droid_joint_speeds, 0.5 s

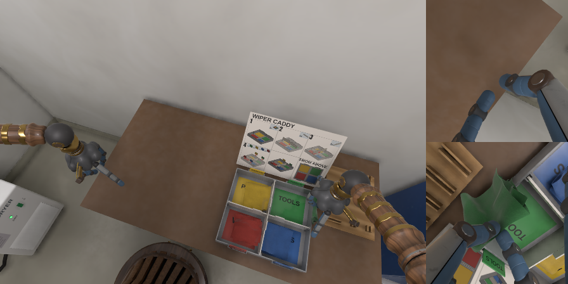R joints 70 86 -126 82 91 -54 -76, 603 -607 135, 0 0 -100, 0 100 0, 0, tips 0 -7 179, 124 0 174, 0 11 180, -123 0 174. L joints 73 80 -124 126 59 -70 47, 456 332 168, 0 0 -100, -97 24 0, 16, tips 0 18 179, 146 0 158, 0 -18 179, -146 0 157. Torso joints 591. Base. Camera 257 -259 1090, 45 15 -88, 31 -95 0

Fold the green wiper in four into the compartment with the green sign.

[-0.05, -0.04, -0.03, 0.05, -0.09, 0.03, 0.14, 1.00, 0.000, 0.000, 0.000, 0.000, 0.000, 0.000, 0.000, 0.000, 0.000, 0.000, 0.000, 0.000, 0.00, 0.00, 0.00, 0.00, 0.00, 0.00, 0.00, 0.92, 0.000, 0.000, 0.000, 0.000, 0.000, 0.000, 0.000, 0.000, 0.000, 0.000, 0.000, 0.000, 0.001, 0.000, 0.000, 0.000]
